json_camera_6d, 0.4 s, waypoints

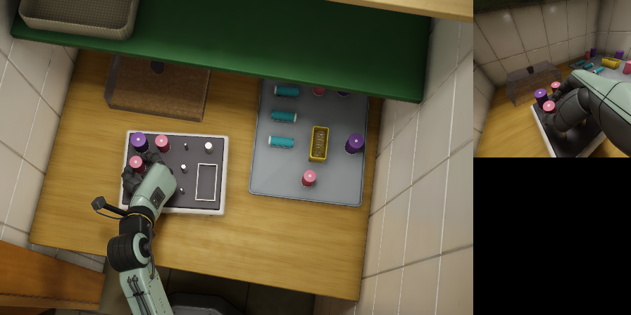R -227 17 1370, -45 -35 82, 78 -61 16, 14, tips 21 33 148, 21 79 150, 8 54 76, -13 52 68. Base. Camera 2273, 0 -26 -97
{"arm": {"position": [-0.227, 0.017, 1.370], "rotation": [-0.445, -0.713, -0.542, 0.777, -0.609, 0.163], "gripper": 0.014, "thumb": [0.021, 0.033, 0.148], "index": [0.021, 0.079, 0.150], "middle": [0.008, 0.054, 0.076], "ring": [-0.013, 0.052, 0.068]}, "base": [0.000, 0.000, 0.000]}

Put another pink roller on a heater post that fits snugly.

{"arm": {"position": [-0.227, 0.016, 1.365], "rotation": [-0.446, -0.714, -0.540, 0.776, -0.609, 0.164], "gripper": 0.023, "thumb": [0.019, 0.026, 0.149], "index": [0.020, 0.085, 0.150], "middle": [0.008, 0.053, 0.080], "ring": [-0.013, 0.051, 0.074]}, "base": [0.000, 0.000, 0.000]}
